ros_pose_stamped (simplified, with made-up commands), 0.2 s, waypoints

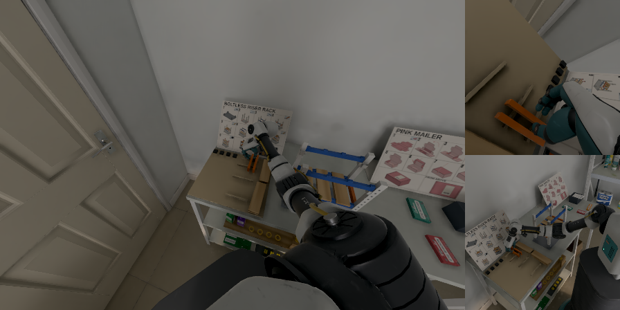R 525 -464 76, -6 -23 -97, 76 62 -19, 20, tips 15 29 125, 24 64 125, 6 64 126, -10 40 66, -21 40 59. Base. Camera 61 -49 712, 59 -37 -71, -53 -85 0
pose: {position: {x: 0.5248, y: -0.4642, z: 0.0756}, orientation: {x: 0.417, y: 0.901, z: -0.117, w: 0.022}}
gripper: {position: 0.0200}
thumb: {thumb_x: 0.0152, thumb_y: 0.0293, thumb_z: 0.1248}
index: {index_x: 0.0239, index_y: 0.0642, index_z: 0.1254}
middle: {middle_x: 0.0064, middle_y: 0.0643, middle_z: 0.1257}
ring: {ring_x: -0.0097, ring_y: 0.0400, ring_z: 0.0663}
little: {little_x: -0.0210, little_y: 0.0395, little_z: 0.0593}
base: {forward: 0.0000, left: 0.0000, turn_left: 0.000}

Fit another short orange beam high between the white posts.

pose: {position: {x: 0.5258, y: -0.4618, z: 0.0715}, orientation: {x: 0.420, y: 0.900, z: -0.116, w: 0.022}}
gripper: {position: 0.0204}
thumb: {thumb_x: 0.0144, thumb_y: 0.0295, thumb_z: 0.1250}
index: {index_x: 0.0239, index_y: 0.0648, index_z: 0.1256}
middle: {middle_x: 0.0063, middle_y: 0.0638, middle_z: 0.1258}
little: {little_x: -0.0208, little_y: 0.0396, little_z: 0.0594}
base: {forward: 0.0001, left: 0.0000, turn_left: 0.002}
